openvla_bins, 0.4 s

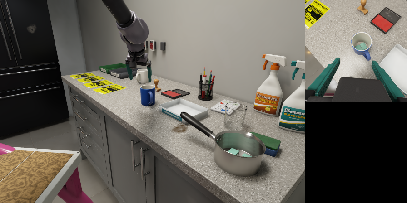R -57 -109 899, 5 62 79, 97 15 -18, 80. Camera 395, -2 -93 -37

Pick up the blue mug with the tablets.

145 144 157 135 123 110 255
